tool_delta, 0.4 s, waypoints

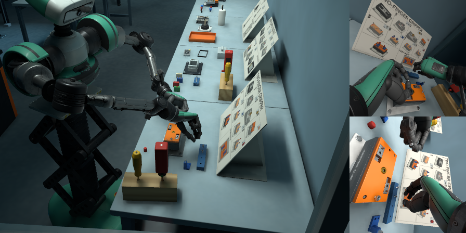R 83 794 1041, 48 79 -37, 61 0 80, 8, tips 14 36 124, 21 61 125, 4 57 125, -10 41 61, -21 38 55. L 13 764 1160, -7 31 -95, -100 -4 6, 0, tips 18 -36 106, 19 -55 108, 6 -43 68, -9 -40 61, -20 -38 55. Base. Camera 883, 0 55 83, 100 0 0

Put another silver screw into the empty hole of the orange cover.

R500500500500500500499t501500500r500500500l501500500 L494500511510526495500t501497499i500503499m500500500r500500500l500500500 B500500500
